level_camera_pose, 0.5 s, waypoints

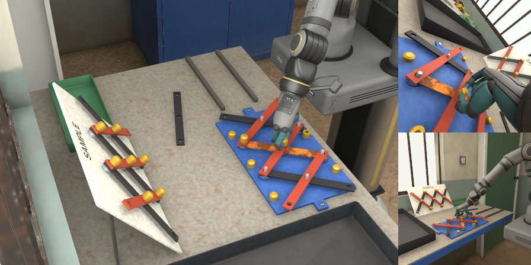R 195 798 865, 0 100 0, -53 0 -85, 5, tips 14 26 90, 15 49 92, 6 38 52. Base. Camera 830, 1 66 75, 100 -2 0
R549699466500600500447500415005t500500500i500500500m500500500 B500500500

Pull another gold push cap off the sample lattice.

R534696461500600500447500415000t500502499i501495497
